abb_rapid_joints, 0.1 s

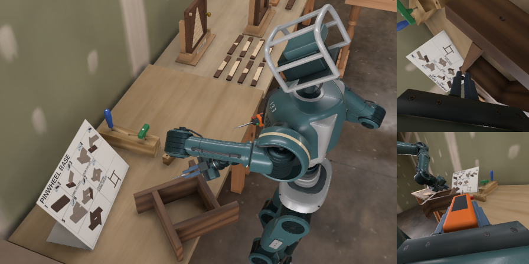R joints -58 8 28 122 -52 67 -111, 202 -236 977, 69 72 -1, 72 -69 0, 42. L joints 93 13 -141 128 29 -104 -164, 397 164 960, 78 33 -53, -61 57 -55, 8. Torso joints 493. Base. Camera -80 1095 2240, 29 -64 -71, -92 -40 -2
T_ROB_R: MoveAbsJ [-58.4,8.3,28.2,122.3,-52.5,66.9,-110.6], vmax, fine, tool0;
T_ROB_R: g_MoveTo 41.7;
T_ROB_L: MoveAbsJ [92.9,12.9,-140.8,128.4,29.5,-103.6,-163.8], vmax, fine, tool0;
T_ROB_L: g_MoveTo 8.1;
Set_torso [493.5];
Set_base [0.0,0.0,0.0];

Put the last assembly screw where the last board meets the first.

T_ROB_R: MoveAbsJ [-58.3,8.4,28.3,122.2,-52.3,67.1,-110.6], vmax, fine, tool0;
T_ROB_R: g_MoveTo 31.7;
T_ROB_L: MoveAbsJ [92.9,12.8,-140.7,128.4,29.6,-103.7,-163.8], vmax, fine, tool0;
T_ROB_L: g_MoveTo 0.0;
Set_base [-14.7,-27.9,0.1];
